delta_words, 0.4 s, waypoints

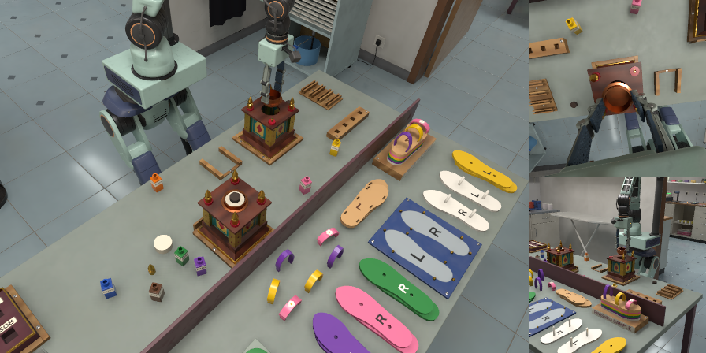R 67 757 1023, 0 100 0, -58 0 -82, 58. Base. Camera 1746, 4 75 66, 100 -6 0

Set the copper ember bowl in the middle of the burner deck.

R down 26 tipaway 0 close 9 B500500500
